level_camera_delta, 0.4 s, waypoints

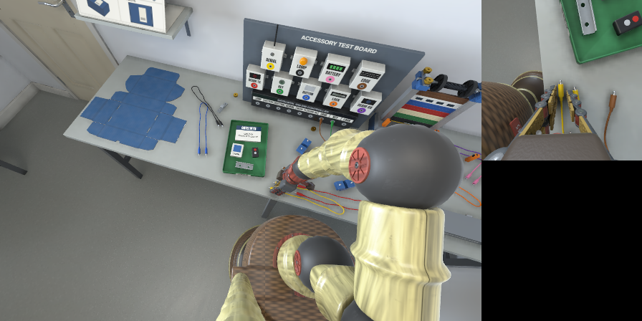R 163 891 286, -18 98 6, 35 1 94, 22. Base. Camera 914, 0 90 43, 100 0 0

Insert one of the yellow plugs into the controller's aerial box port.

R500504500501500500478
